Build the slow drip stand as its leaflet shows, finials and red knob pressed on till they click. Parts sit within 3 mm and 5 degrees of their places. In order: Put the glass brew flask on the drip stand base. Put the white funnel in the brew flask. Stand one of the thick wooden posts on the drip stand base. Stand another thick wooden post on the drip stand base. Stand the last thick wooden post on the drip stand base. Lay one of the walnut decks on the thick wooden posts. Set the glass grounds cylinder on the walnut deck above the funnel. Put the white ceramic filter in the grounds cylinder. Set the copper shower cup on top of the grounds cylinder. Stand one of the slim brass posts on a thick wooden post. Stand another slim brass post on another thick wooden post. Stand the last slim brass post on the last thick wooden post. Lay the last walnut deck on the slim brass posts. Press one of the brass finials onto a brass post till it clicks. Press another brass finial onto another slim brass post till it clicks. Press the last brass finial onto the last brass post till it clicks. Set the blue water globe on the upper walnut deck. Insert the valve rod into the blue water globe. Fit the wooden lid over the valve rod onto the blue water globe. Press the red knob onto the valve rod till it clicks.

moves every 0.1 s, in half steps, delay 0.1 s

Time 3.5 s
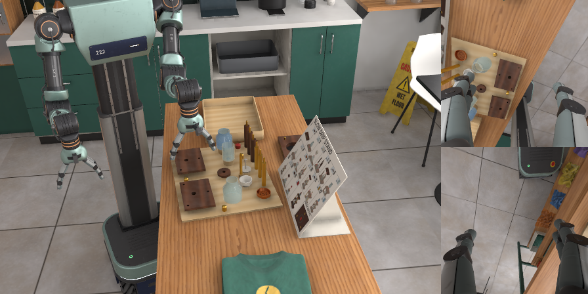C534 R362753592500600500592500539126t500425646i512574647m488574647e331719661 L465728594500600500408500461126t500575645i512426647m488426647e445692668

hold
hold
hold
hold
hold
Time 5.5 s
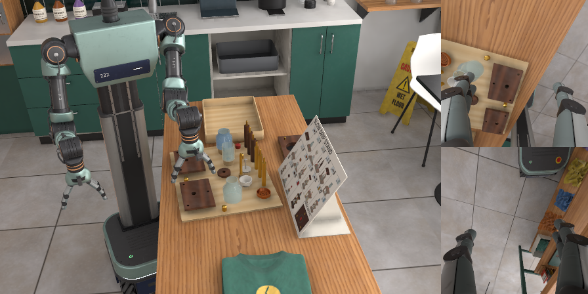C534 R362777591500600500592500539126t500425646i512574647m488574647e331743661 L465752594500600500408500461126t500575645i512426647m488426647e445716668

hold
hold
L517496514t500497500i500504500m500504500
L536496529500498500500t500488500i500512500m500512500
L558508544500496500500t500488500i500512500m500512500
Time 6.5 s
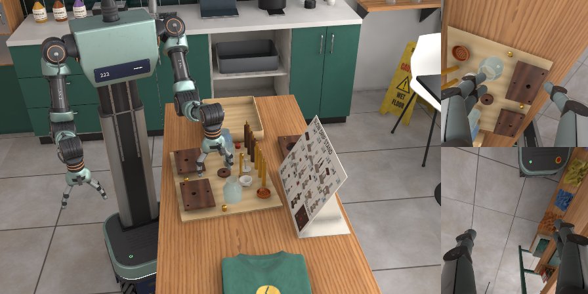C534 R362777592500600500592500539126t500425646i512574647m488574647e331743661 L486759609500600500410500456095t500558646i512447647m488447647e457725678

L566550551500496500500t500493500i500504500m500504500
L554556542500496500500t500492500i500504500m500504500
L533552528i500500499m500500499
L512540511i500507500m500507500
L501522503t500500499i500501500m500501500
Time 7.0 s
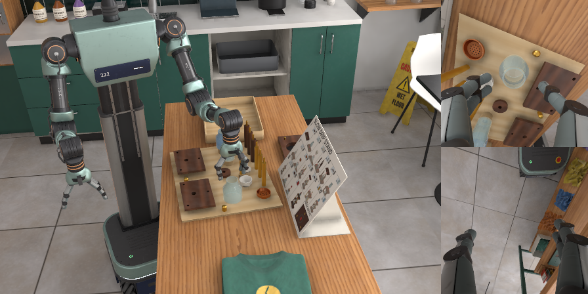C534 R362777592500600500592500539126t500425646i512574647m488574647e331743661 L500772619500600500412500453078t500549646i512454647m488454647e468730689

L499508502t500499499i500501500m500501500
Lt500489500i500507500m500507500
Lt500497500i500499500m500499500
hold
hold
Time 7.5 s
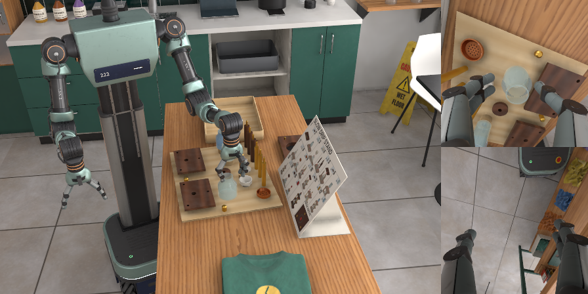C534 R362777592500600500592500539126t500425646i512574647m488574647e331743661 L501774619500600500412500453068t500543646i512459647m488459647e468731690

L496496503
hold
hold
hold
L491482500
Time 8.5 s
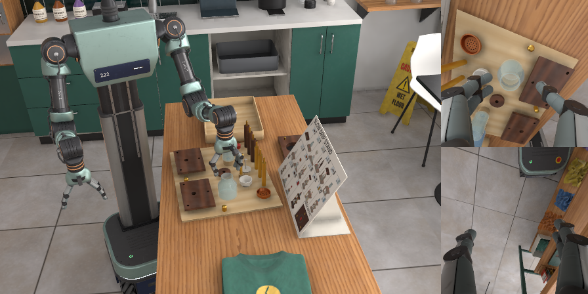C534 R362777592500600500592500539126t500425646i512574647m488574647e331743661 L494767621500600500412500453073t500545645i512455647m488455647e464732690

L501528526500500500500
L504534514
L502524505
hold
hold
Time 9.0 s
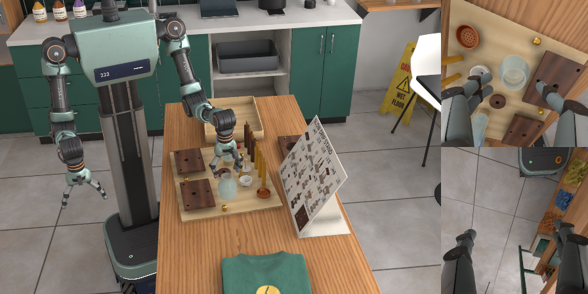C534 R362777592500600500592500539126t500425646i512574647m488574647e331743661 L495774625500600500412500453073t500545645i512455647m488455647e464736696

hold
L501514503t500496500i500504500m500504500
L502530501t500488500i500512500m500512500
L502532501
L499524502t500488500i500512500m500512500
L499512502t500492500
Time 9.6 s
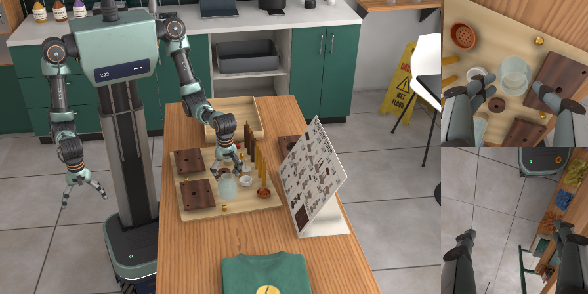C534 R362777592500600500592500539126t500425646i512574647m488574647e331743661 L495779625500600500412500453053t500535645i512465647m488465647e463736697

Lt500495499i500504499m500504499
L499498502t500497500i500503500m500503500
hold
Lt500492498i500506499m500506499
Lt500485496i500511497m500511497
Lt500482494i500513496m500513496
Lt500483495i500513497m500513497
Lt500483495i500514497m500513497
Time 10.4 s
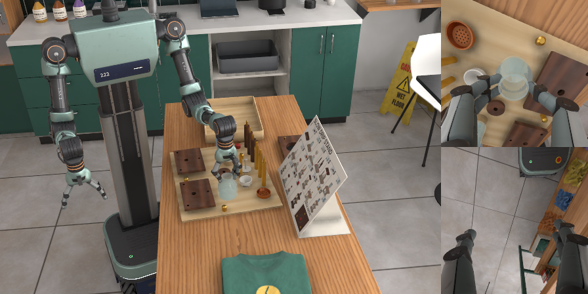C534 R362777592500600500592500539126t500425646i512574647m488574647e331743661 L495781625500600500412500453039t500528645i512472646m488472646e463736697

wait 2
L499476502
L499452502497500498500
L504424505488498493500
L514406512480498491500
L532404525479496488500
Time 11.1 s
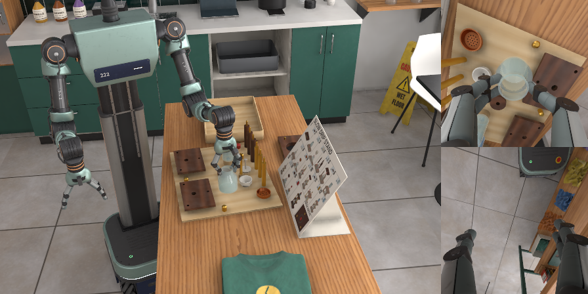C534 R362777592500600500592500539126t500425646i512574647m488574647e331743661 L496767626504600492412500452039t500528645i512472646m488472646e464737699

L553408537480496487500
L570418544485496487500
L576430545490496490500
L584438547493496492500
L585446548498496492500
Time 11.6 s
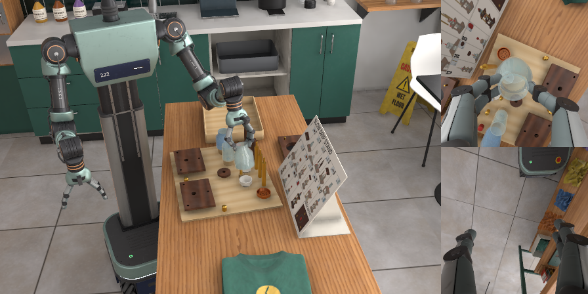C534 R362777592500600500592500539126t500425646i512574647m488574647e331743661 L515746636515597479414503449039t500528645i512472646m488472646e485732712

L591454551501496494500
L592466552503496495500
L596478554505496498500
L595488556510496503500
L594494562512496507500
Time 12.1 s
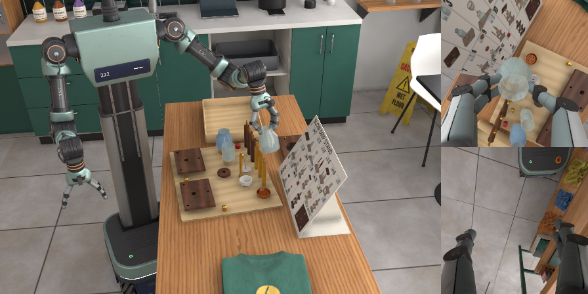C534 R362777592500600500592500539126t500425646i512574647m488574647e331743661 L540739650518597484416507446039t500528645i512472646m488472646e505716726

L588496568513496510500
L574492581515496515500
L561490592516496520500
L549492601513496521500
L538500604511498518500
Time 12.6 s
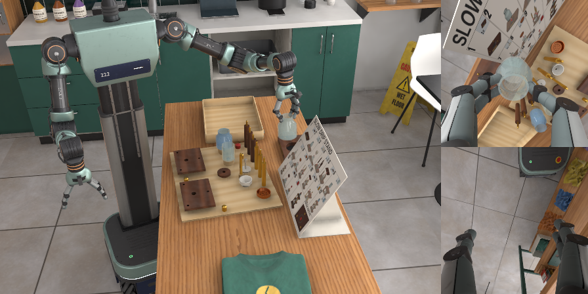C534 R362777592500600500592500539126t500425646i512574647m488574647e331743661 L559738669505600496417502444039t500528645i512472646m488472646e513704734

L534518606508498514500
L532536598504498509500
L532556587501498503500
L530570574499498497500
L524584559498498495500
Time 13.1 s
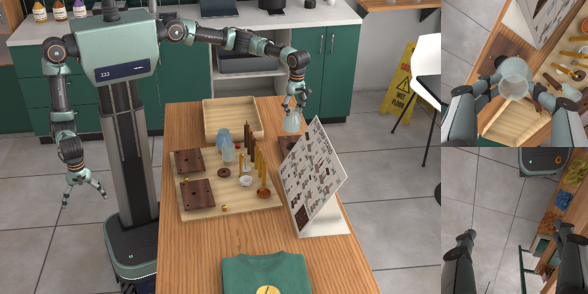C534 R362777592500600500592500539126t500425646i512574647m488574647e331743661 L569750696496600501418497442039t500528645i512472646m488472646e516688753

L519592547498498492500
L512588532
L505574516
L500554504
L497534501
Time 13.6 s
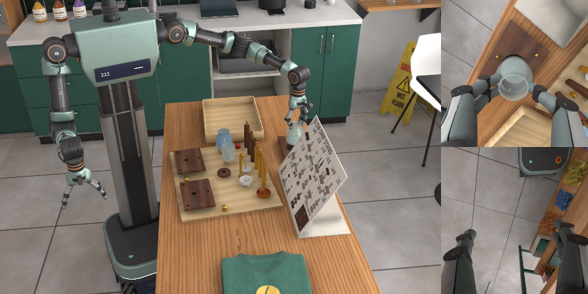C534 R362777592500600500592500539126t500425646i512574647m488574647e331743661 L573772703499600500419499441039t500528645i512472646m488472646e513698753

L497518501
L496510503
L496502503
hold
hold
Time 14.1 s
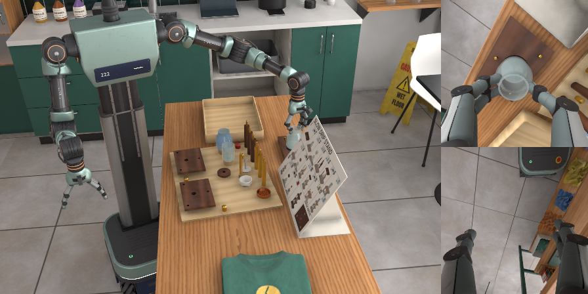C534 R362777592500600500592500539126t500425646i512574647m488574647e331743661 L573775703500600500419500441039t500528645i512472646m488472646e512700752

hold
hold
hold
L496494500
hold
hold
L496496503
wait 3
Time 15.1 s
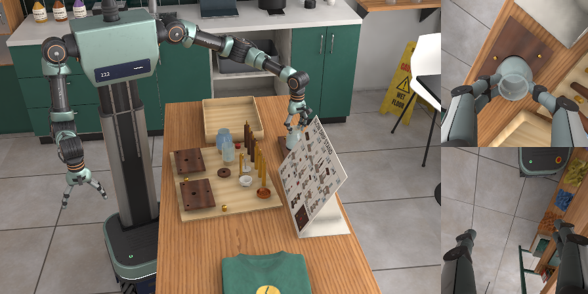C534 R362777592500600500592500539126t500425646i512574647m488574647e331743661 L573775703500600500419499441039t500528645i512472646m488472646e512700752

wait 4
L497496501
L498498499
L498504499
L497506501
hold
L498498503
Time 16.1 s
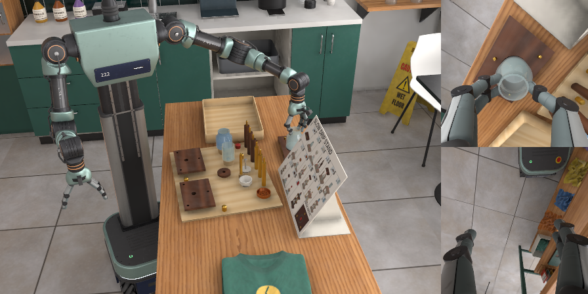C534 R362777592500600500592500539126t500425646i512574647m488574647e331743661 L573777703499600500419499441039t500528645i512472646m488472646e512701751

L496500503
L497500501
L497500501
L497502501
L497506501
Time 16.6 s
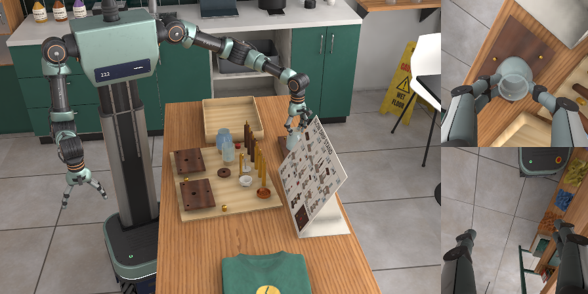C534 R362777592500600500592500539126t500425646i512574647m488574647e331743661 L573777703500600500419500441039t500528645i512472646m488472646e511702751

L497508501
L496508503
L496506503
L497506501
L497506501
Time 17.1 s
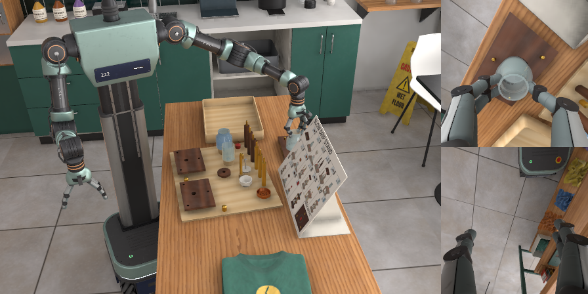C534 R362777592500600500592500539126t500425646i512574647m488574647e331743661 L573780703499600500419499441039t500528645i512472646m488472646e511704750

L497504501
hold
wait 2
L497502501t500491498i500508498m500507499
L497504501t500499500i500501500m500501500
Lt500501500i500499500m500499500
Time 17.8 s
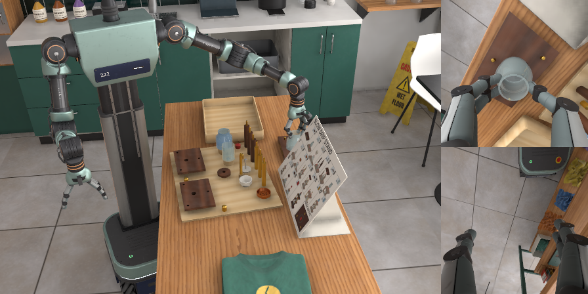C534 R362777592500600500592500539126t500425646i512574647m488574647e331743661 L573781703500600500419500442039t500528645i512472646m488472646e510705749

L497502501t500502500i500497500m500497500
L497498501t500503500i500496500m500496500
L499490502t500507500i500493500m500493500
L498472503t500516500i500485500m500484500
L493454501t500517500i500484500m500484500
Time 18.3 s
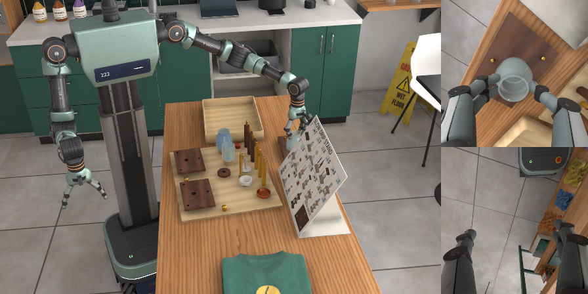C534 R363777592500600500592500539126t500425646i512574647m488574647e331743661 L573781703500600500419499441051t500534645i512466646m488466646e511704750

L483442490499500497500i500488500m500488500
L468440475497500496500
L448446455498500495500
L428454437
L418466429
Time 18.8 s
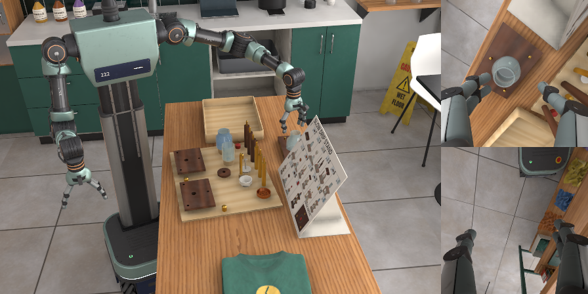C534 R362777592500600500592500539126t500425646i512574647m488574647e331743661 L565767696503600499419502441079t500549645i512452647m488452646e514693757

L419474427499500502500
L424478423500502504500
L425476417
L428476416
L426476415
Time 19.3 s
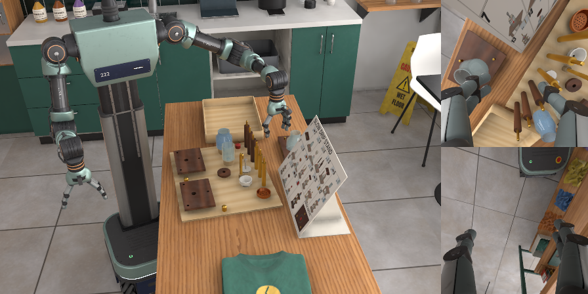C534 R362777592500600500592500539126t500425646i512574647m488574647e331743661 L545761675502600499418501442080t500549645i512452647m488452646e508710745

L426484419498500499500
L421492419497500498500
L420504423497500498500
L420512425497500498500
L425528430
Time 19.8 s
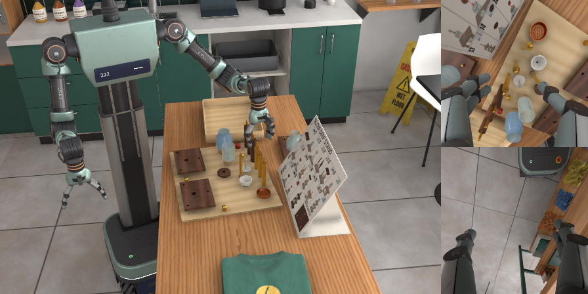C534 R362777592500600500592500539126t500425646i512574647m488574647e331743661 L525759653503600497419500442080t500549645i512452647m488452646e493728722

L432542437
L455562457502500501500
L477580476503500502500
L494596494503500504500
L504596505503500504500
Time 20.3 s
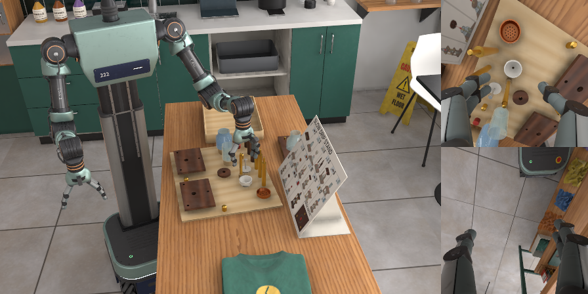C534 R362777592500600500592500539126t500425646i512574647m488574647e331743661 L513775640501600499419500442080t500549645i512452647m488452646e478736711

L507580508
L503554504
L499528502
L499506502
hold
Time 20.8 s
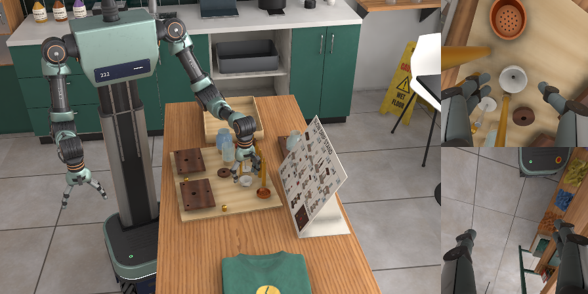C534 R362777592500600500592500539126t500425646i512574647m488574647e331743661 L514791641500600500419500442080t500549645i512452647m488452646e476737712

hold
hold
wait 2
L501498503
hold
hold
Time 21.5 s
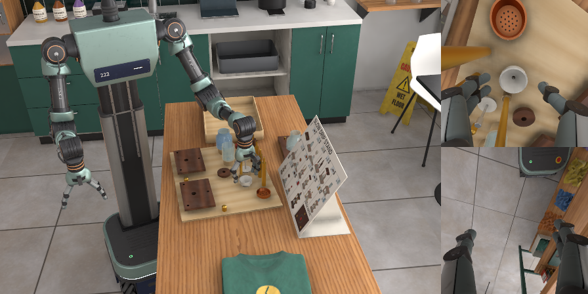C534 R362777592500600500592500539126t500425646i512574647m488574647e331743661 L514791641500600500419500442080t500549645i512452647m488452646e477737712

hold
L499512502t500490500i500509500m500509500
L500524500t500486500i500512500m500512500
L499524502i500512500m500512500
L499516502t500489500i500512500m500512500
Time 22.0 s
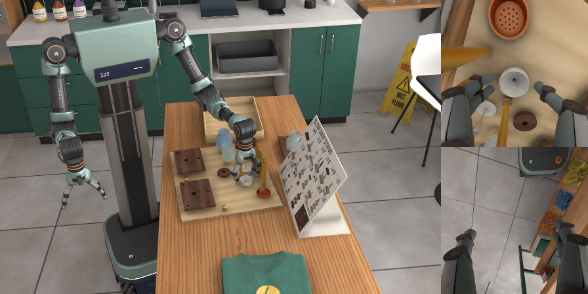C534 R362777592500600500592500539126t500425646i512574647m488574647e331743661 L514795641500600500419500442059t500537645i512462647m488462646e476737711

L499510502t500499500i500502500m500502500
Lt500493499i500505499m500505499
Lt500496500i500505500m500505500
Li500505500m500505500
Lt500499500i500501500m500501500
Lt500492498i500504499m500504499
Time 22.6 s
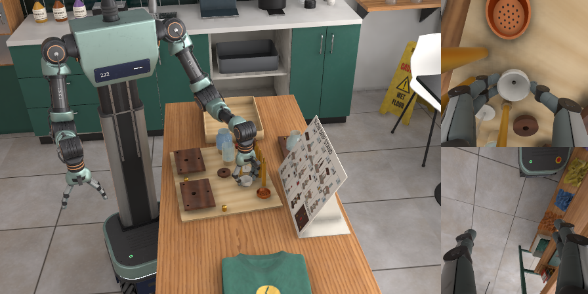C534 R362777592500600500592500539126t500425646i512574647m488574647e331743661 L514797641500600500419500442047t500532645i512469647m488468647e476737711

Lt500486496i500508498m500509498
Lt500483495i500511497m500512497
Lt500485496i500512497
Lt500484496i500513497m500513497
hold
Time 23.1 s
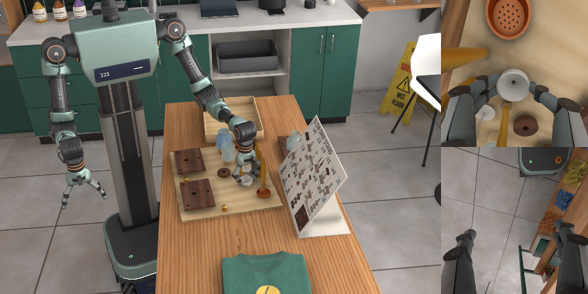C534 R362777592500600500592500539126t500425646i512574647m488574647e331743661 L514797641500600500419500442044t500530645i512469646m488469646e476737711

Lm500513498
hold
L499494502
L497478501
L497458498
L495434493
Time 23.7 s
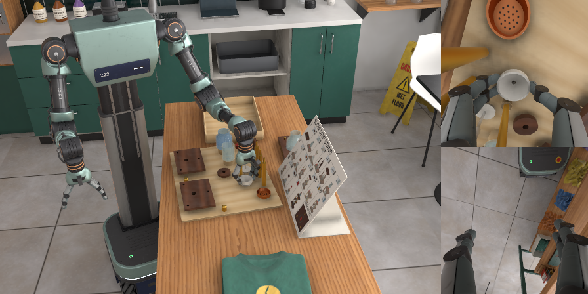C534 R362777592500600500592500539126t500425646i512574647m488574647e331743661 L514794641500600500419500442044t500530645i512469646m488469646e476737712

L494412490
L501400494498498499500
L512398500
L528406516498498499500
L547414531501496498500
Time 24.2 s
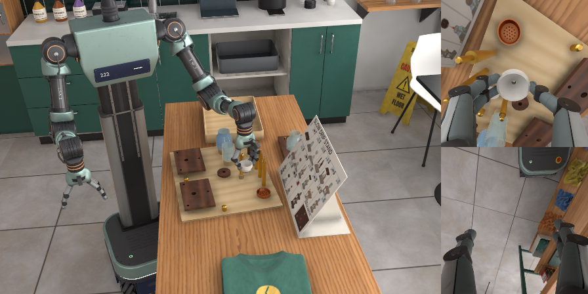C534 R362777592500600500592500539126t500425646i512574647m488574647e331743661 L515771640501600498419500441044t500530645i512469646m488469646e483733711

L563428547
L572444556500498500500
L575460563500496500500
L575470567502496501500
L574480572
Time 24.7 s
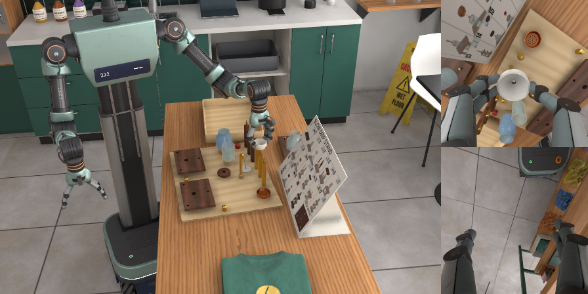C534 R362777592500600500592500539126t500425646i512574647m488574647e331743661 L531756651502600499421501439044t500530645i512469646m488469646e497724720

L573490578501496503500
L567504581501494503500
L561516583501494503500
L559514583502494501500
L559510586502494501500
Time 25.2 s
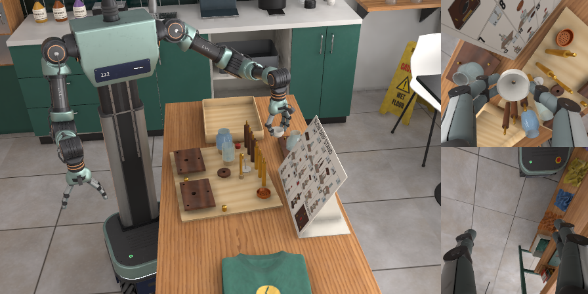C534 R362777592500600500592500539126t500425646i512574647m488574647e331743661 L550756671500600500424500436044t500530645i512469646m488469646e510710739

L559512588
L558516585500496500500
L555522581
L551530577499496497500
L538534558
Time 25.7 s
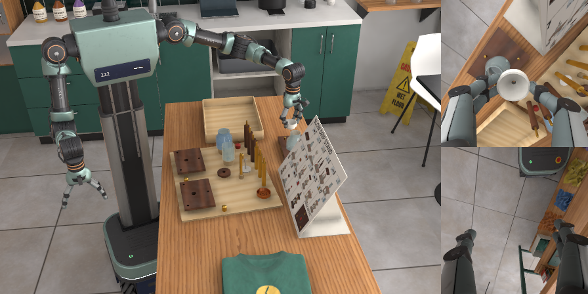C534 R362777592500600500592500539126t500425646i512574647m488574647e331743661 L568762696499600501426500432044t500530645i512469646m488469646e514693754

L527534542
L512532520
L501528507
L497520501
L497510501
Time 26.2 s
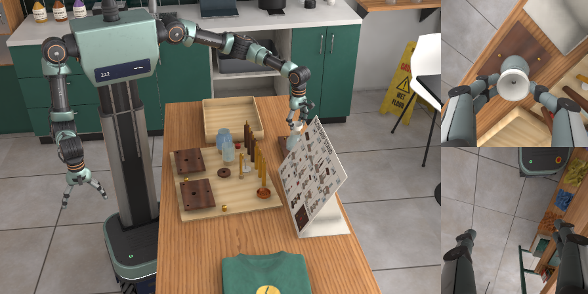C534 R362777592500600500592500539126t500425646i512574647m488574647e331743661 L573771703500600500427500432044t500530645i512469646m488469646e513698753

L496504503
hold
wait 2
L497496501
hold
L496496500
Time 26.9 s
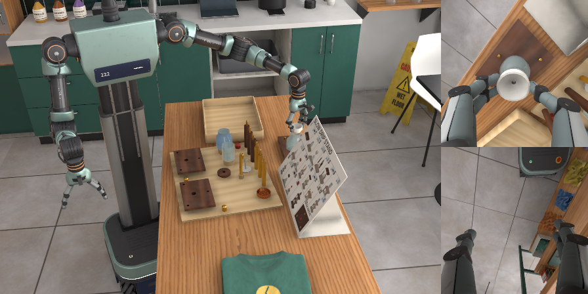C534 R362777592500600500592500539126t500425646i512574647m488574647e331743661 L573772703500600500427500432044t500530645i512469646m488469646e513698752

hold
hold
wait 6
L495496502
hold
L495498502
